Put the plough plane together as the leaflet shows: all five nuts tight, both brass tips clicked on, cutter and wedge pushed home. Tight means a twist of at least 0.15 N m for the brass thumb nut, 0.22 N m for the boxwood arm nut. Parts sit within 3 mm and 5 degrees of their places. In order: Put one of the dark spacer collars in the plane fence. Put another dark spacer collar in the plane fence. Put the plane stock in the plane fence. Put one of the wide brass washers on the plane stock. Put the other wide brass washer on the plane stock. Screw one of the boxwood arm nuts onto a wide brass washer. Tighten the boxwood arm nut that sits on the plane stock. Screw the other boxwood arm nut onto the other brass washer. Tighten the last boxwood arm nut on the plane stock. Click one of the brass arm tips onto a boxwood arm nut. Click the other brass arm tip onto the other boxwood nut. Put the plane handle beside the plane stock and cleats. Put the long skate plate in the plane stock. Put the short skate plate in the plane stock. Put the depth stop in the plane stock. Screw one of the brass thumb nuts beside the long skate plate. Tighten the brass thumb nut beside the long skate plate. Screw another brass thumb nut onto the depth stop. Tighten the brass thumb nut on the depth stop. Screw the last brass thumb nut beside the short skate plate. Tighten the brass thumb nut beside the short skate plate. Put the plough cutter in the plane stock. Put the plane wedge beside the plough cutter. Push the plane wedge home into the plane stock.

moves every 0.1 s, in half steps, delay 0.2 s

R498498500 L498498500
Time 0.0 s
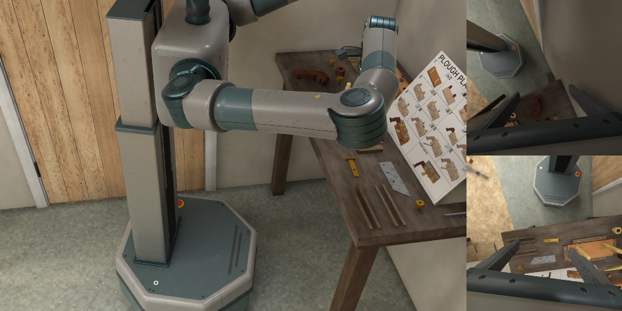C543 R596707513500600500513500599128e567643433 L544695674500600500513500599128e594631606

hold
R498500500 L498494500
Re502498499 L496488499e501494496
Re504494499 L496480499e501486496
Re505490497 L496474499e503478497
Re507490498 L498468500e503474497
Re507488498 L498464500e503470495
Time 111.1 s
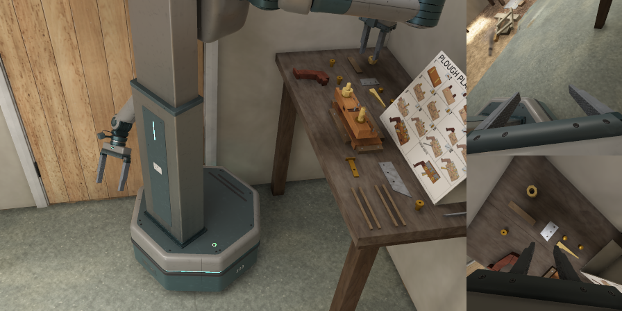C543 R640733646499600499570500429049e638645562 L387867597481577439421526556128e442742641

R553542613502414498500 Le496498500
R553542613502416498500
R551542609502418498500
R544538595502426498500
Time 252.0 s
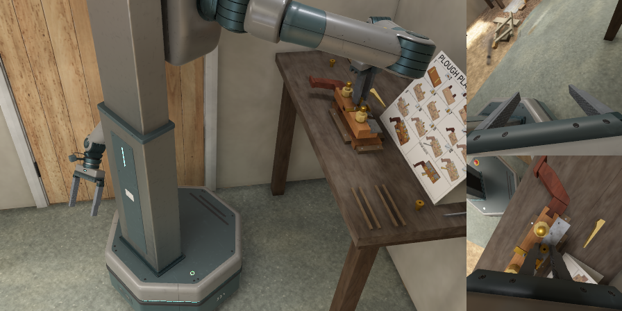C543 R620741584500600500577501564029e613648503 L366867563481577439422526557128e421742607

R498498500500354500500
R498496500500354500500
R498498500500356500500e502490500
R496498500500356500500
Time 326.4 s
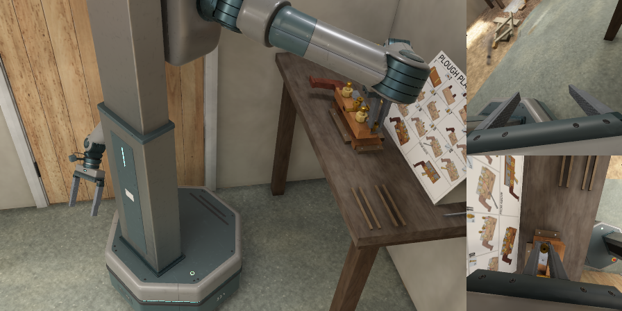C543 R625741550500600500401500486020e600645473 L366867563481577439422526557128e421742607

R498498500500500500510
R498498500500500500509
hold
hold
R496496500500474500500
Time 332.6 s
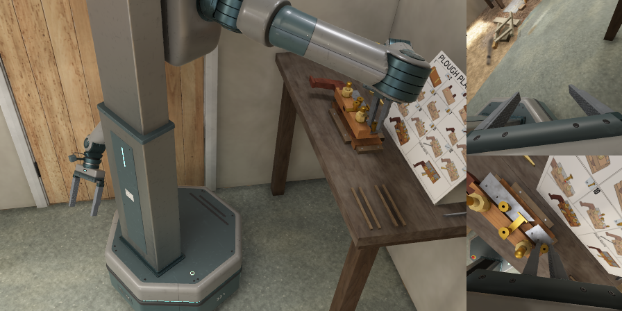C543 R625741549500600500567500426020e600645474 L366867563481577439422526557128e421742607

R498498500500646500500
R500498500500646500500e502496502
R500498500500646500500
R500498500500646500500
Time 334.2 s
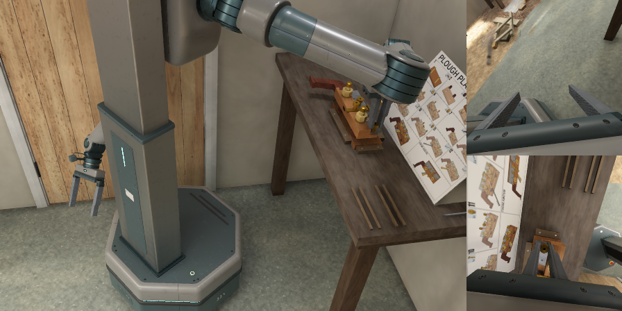C543 R625741550500600500402500480029e600645474 L366867563481577439422526557128e421742607

R498498500500476500500
R498498502500432500500
R498498502500390500500
R496498500500366500500
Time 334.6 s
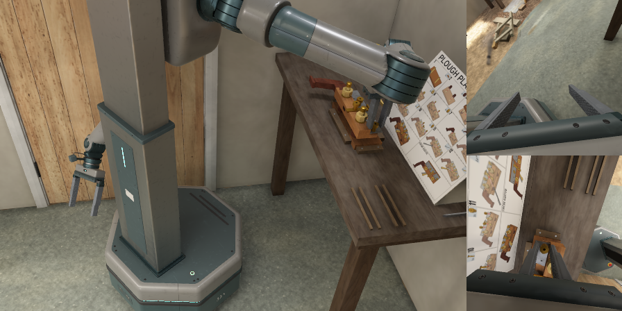C543 R625741549500600500404500474029e600645473 L366867563481577439422526557128e421742607

R496498500500358500500e502492500
R496498500500356500500
R498496500500356500500
R498496500500354500500
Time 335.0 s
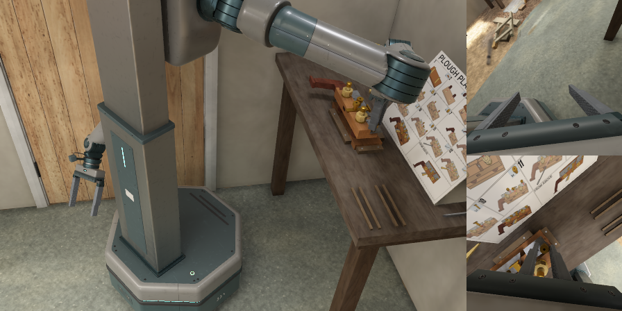C543 R625741549500600500447500415029e600645474 L366867563481577439422526557128e421742607

R498498500500354500500
R498498500502354500500
R498498500502356500500
R498496498502356500500
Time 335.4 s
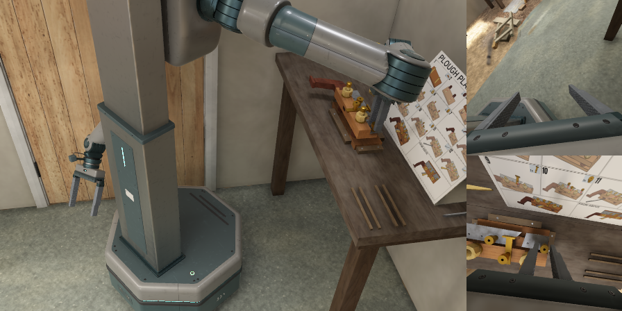C543 R625741550500600500528500404029e600645474 L366867563481577439422526556128e421742607

R498496500500356500500
R498496500500354498500
R498498500500354498500e502494502
R496498500500354500500
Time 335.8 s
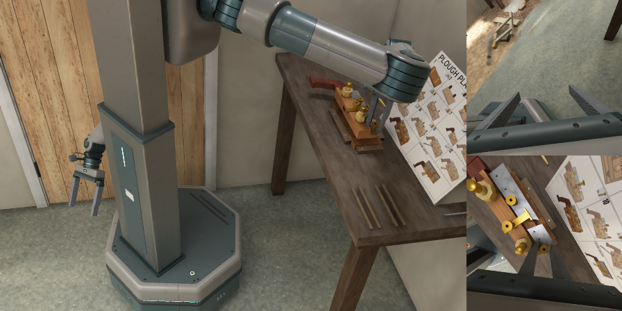C543 R625741549499600500590501456029e600645474 L366867563481577439422526557128e421742607

R498498500500356500500
R496498500500356500500
R498498500500356500500
R498498500500354500500
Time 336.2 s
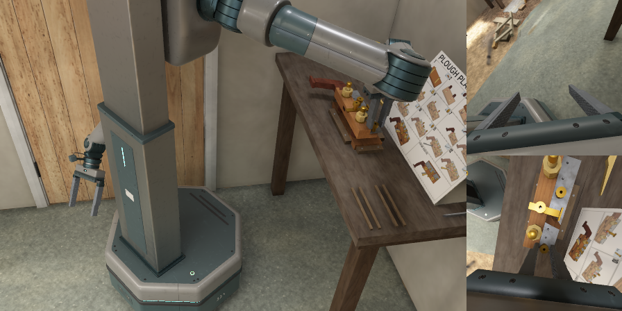C543 R625741549500600500593500537029e600644474 L366867563481577439422526557128e421742607

R498496500500354500500
R498496500500354500500
R496496500500374500500
R496498500500406500500
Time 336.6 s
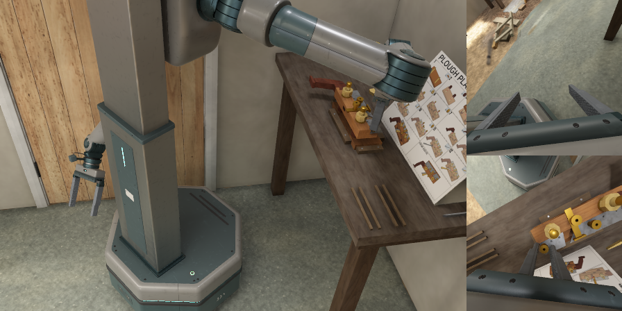C543 R625741549500600500534500594029e600645474 L366867563481577439422526557128e421742607

R496498500500444500500
R498498500500472500500
hold
hold
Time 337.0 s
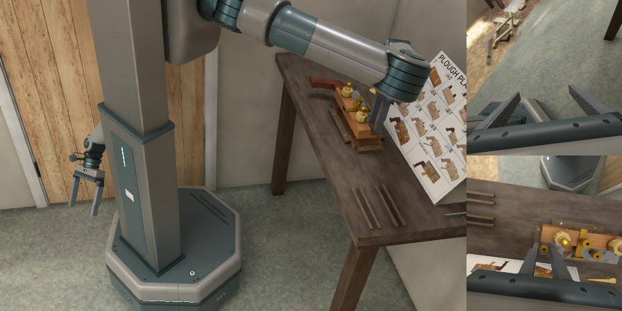C543 R625741549500600500483500599029e600645474 L366867563481577439422526557128e421742607

hold
hold
R498498500500500500471
hold
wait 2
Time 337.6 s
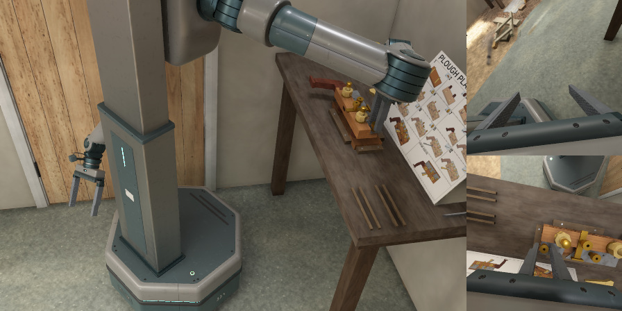C543 R625741549500600500480500598029e600645474 L366867563481577439422526557128e421742607

R498498500500526500500e502496502
R496498500500570500500
R496498500500610500500
R496498500500634500500
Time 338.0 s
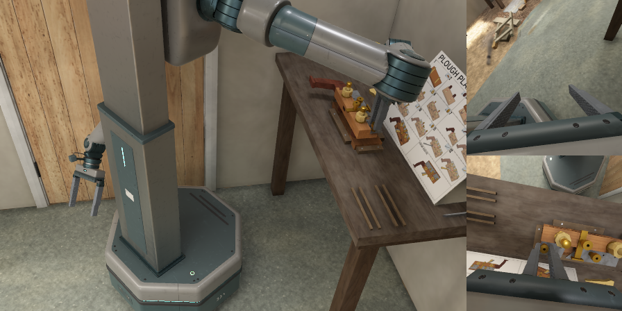C543 R625741549500600500483500599020e600645474 L366867563481577439422526557128e421742607

R496498500500642500500
R496498500500644500500
R496498500498644500500e502498502
R498498500500644500500
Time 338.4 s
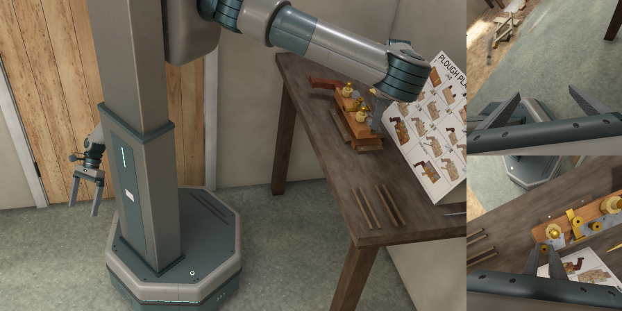C543 R625741549500600500550500587020e600645474 L366867563481577439422526556128e421742607

R498498500500646500500
R498498500500646500500
R498498500500646500500
R498498500500644500500
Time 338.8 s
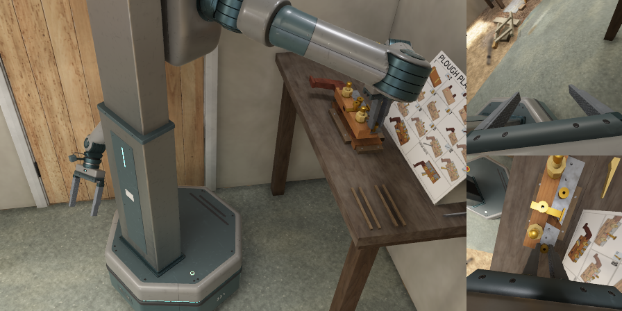C543 R625741549500600500598500522020e600644474 L366867563481577439422526557128e421742607

R498498500500644500500
R498498502500644500500
R498498500500646500500e502496502
R498498500500646500500
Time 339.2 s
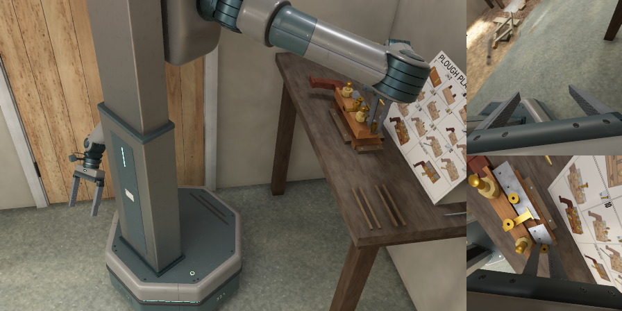C543 R625741549500600500582500442020e600645474 L366867563481577439422526557128e421742607

R498498500500636500500
R498498500500620500500
R498498500500602500500
R498498500500588500500
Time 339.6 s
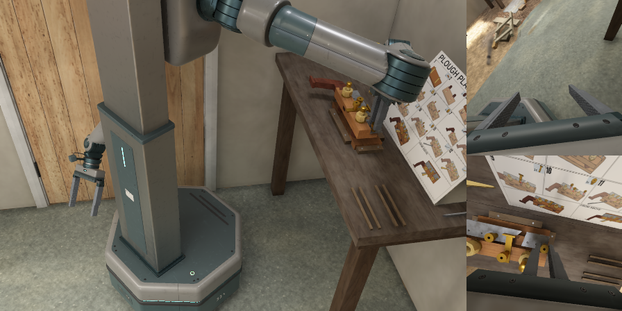C543 R625741549500600500513500401020e600645474 L366867563481577439422526557128e421742607

R498498500500568500500
R498498500500544500500
R498498500500524500500
hold
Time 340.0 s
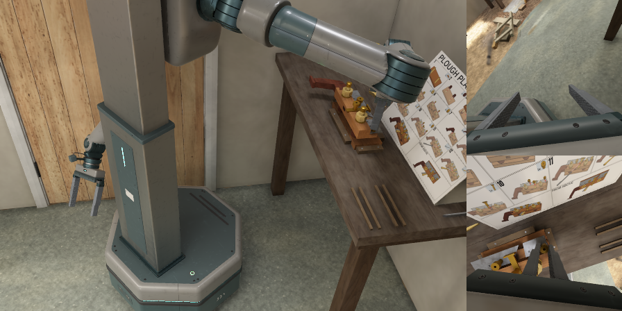C543 R625741549500600500461500408020e600645474 L366867563481577439422526556128e421742607

hold
hold
hold
R498498500500504500510
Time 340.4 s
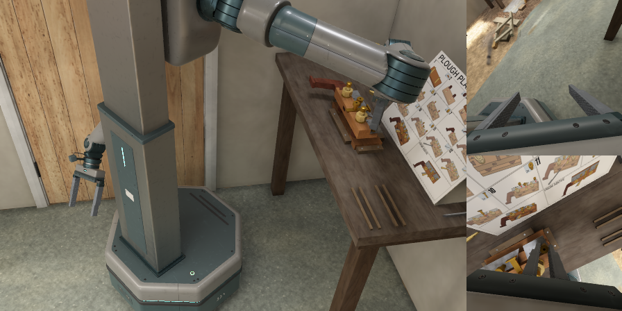C543 R625741549500600500453500412020e600645474 L366867563481577439422526557128e421742607

hold
hold
hold
R496490500
R496476500
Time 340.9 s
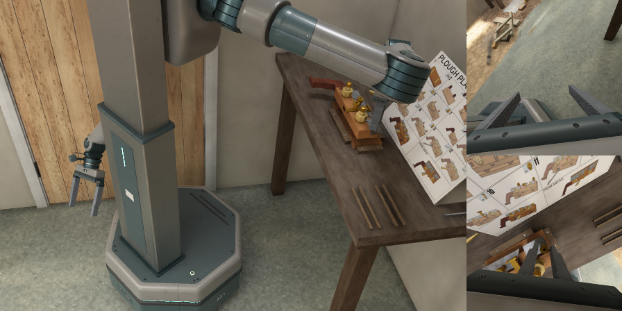C543 R625741549500600500452500412030e600645474 L366867563481577439422526557128e421742607

R500454496500498500500
R504426488
R513424462500492500500
R526446425500484500500
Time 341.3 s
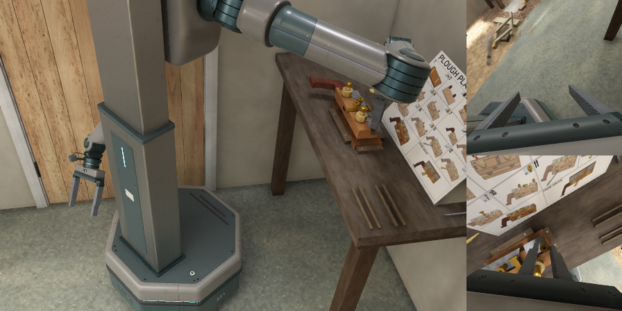C543 R625738549500600500452500413030e600644473 L366867563481577439422526557128e421742607

R539476393500476500489
R549492375500472500500
R551496369500472500500
R553496367500472498500
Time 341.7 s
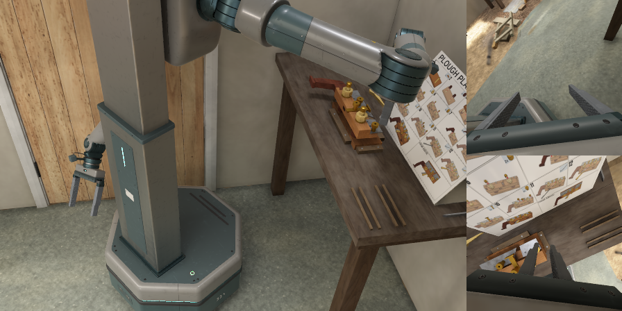C543 R629729539500600500458500409019e594639465 L366867563481577439422526557128e421742607

R551496369500472498500e455476453
R551498367500472498500e459482457
R553498369500472500500e465488467
R553500369500472500500
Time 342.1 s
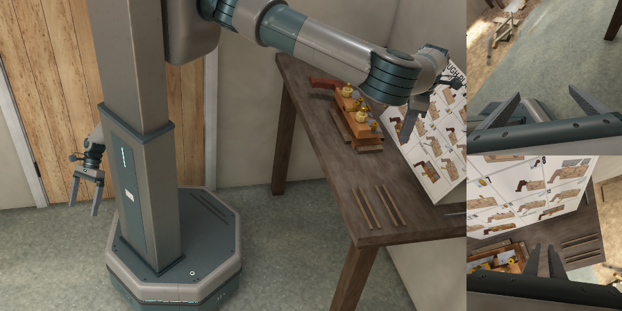C543 R638729517500600500474500403019e586634456 L366867563481577439422526557128e421742607

R559516378500470498500
R567542396498470498500
R578564412498470498500
R584578422498472498500
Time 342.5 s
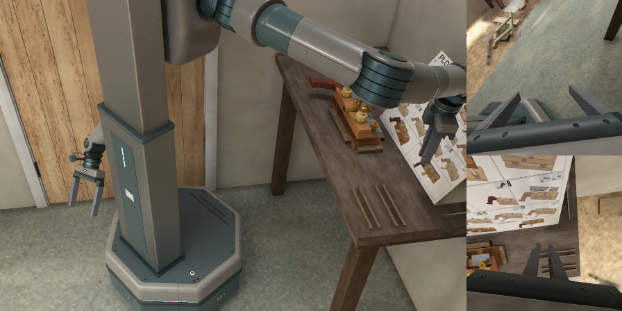C543 R647730495499600501490501401019e581632452 L366867563481577439422526557128e421742607

R582580428498472498500
R574578434498474498500
R559568448498478498500
R535556469
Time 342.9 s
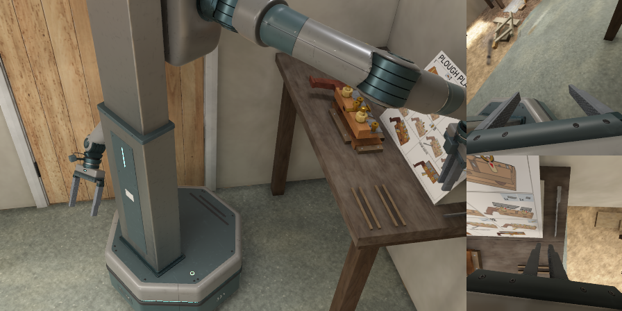C543 R660741481499600501506501400019e588637458 L366867563481577439422526557128e421742607

R518538486
R504520496
hold
hold
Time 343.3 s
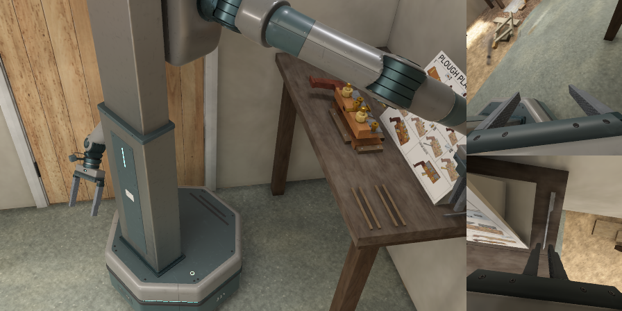C543 R668752474499600500516500401019e594643466 L366867563481577439422526557128e421742607

hold
R498508502
R500520502
R500536502
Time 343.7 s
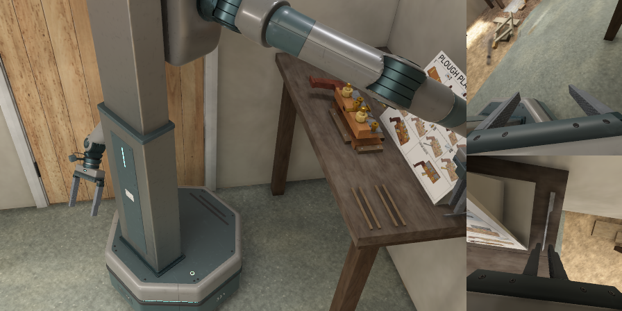C543 R668753474500600500516500401019e595644466 L366867563481577439422526557128e421742607

R498544502
R498542502
R498532500
R498516500500500498500
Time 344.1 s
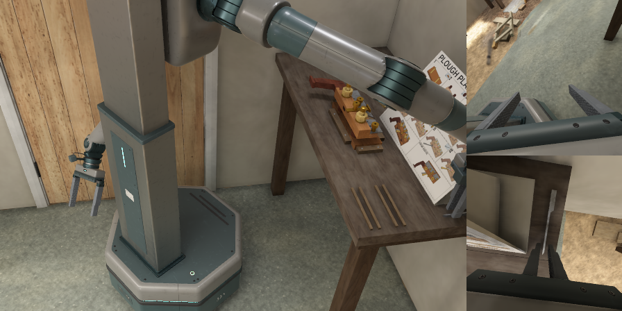C543 R669759474499600500516500401019e596646469 L366867563481577439422526557128e421742607

hold
hold
R498498500500500500481
hold
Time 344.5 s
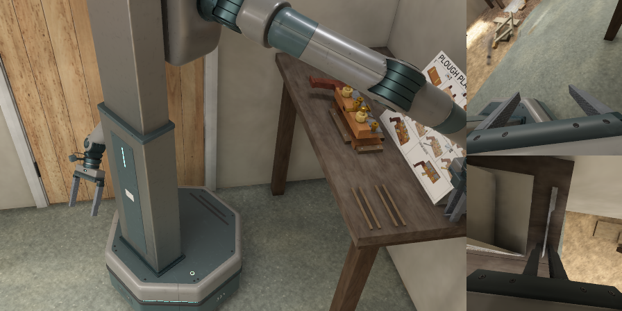C543 R669763474500600500516500401019e597649470 L366867563481577439422526556128e421742607

hold
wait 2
R496494500
R486492500
R472492497
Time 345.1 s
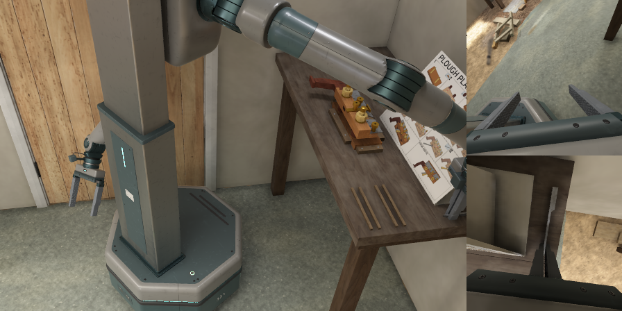C543 R669763474500600500516500401004e597649470 L366867563481577439422526557128e421742607

R460492495
R452494493
R448494491
R446496491
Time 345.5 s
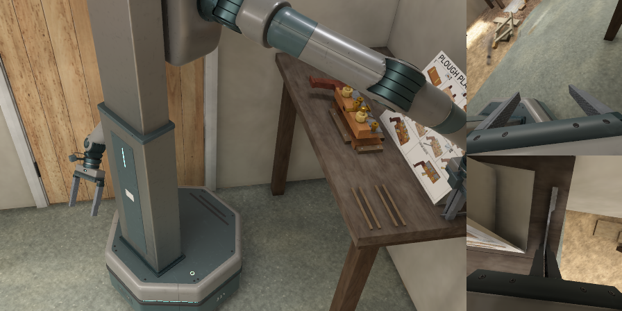C543 R665762474500600500516500401004e595646467 L366867563481577439422526557128e421742607

R446496493
R446496495
R454496501500510500500
R466496513500524500500
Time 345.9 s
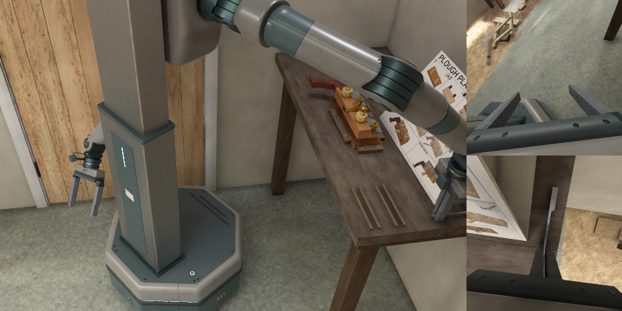C543 R657762472500600500516500401004e591642461 L366867563481577439422526557128e421742607

R477496523500536500500
R483498530502544500500
R487498532500546500500
R487496534500548500500
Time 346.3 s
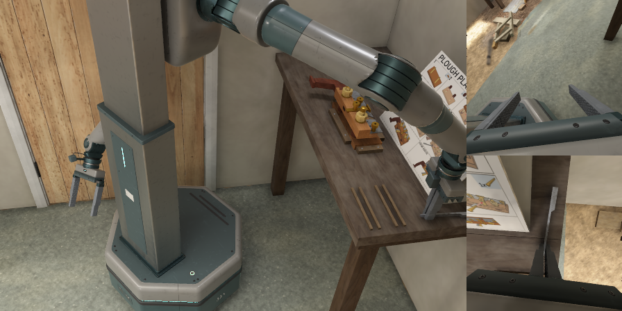C543 R651762474500600500505500400004e588639458 L366867563481577439422526557128e421742607

R489496534500548498500
R487496534500548498500
R487498534500548498500
R487496534500548500500
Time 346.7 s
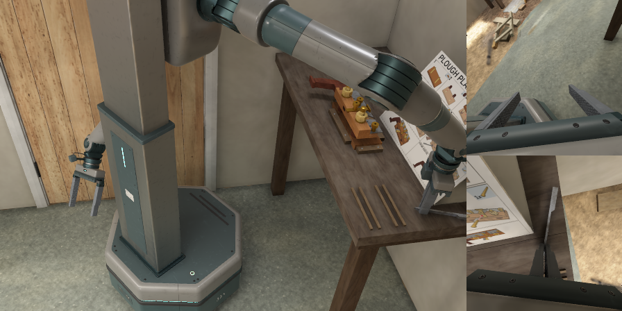C543 R649762479500600500478500402004e588639458 L366867563481577439422526557128e421742607

R489496534500548500500
R489496534500548500500
R487498534500548500500
R487498536500548500500
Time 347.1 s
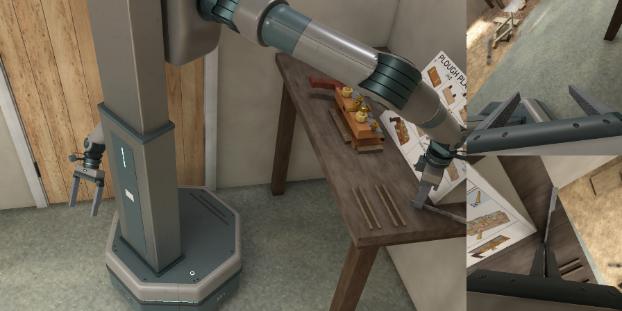C543 R647762485500600500452500412004e588639459 L366867563481577439422526557128e421742607

R487498534500548500500
R489496534500546498500
R489496534500546498500
R489496534500548498500
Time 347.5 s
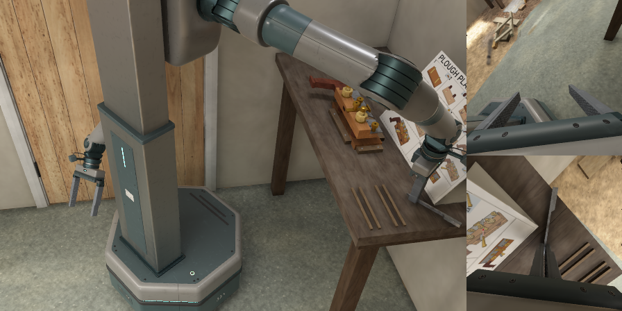C543 R645762490500600500429500429004e589639459 L366867563481577439422526557128e421742607

R487496534500548500500
R487498534500548500500
R487498534500548500500
R489498532500548500500
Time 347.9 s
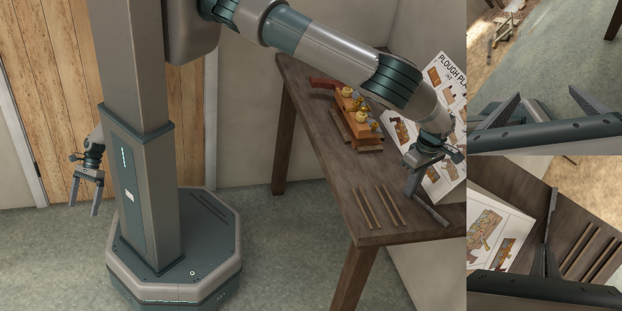C543 R644762496500600500413500451004e589640460 L366867563481577439422526557128e421742607

R489498528500540500500
R491502522500528500500
R494504512500518500500
R496502506
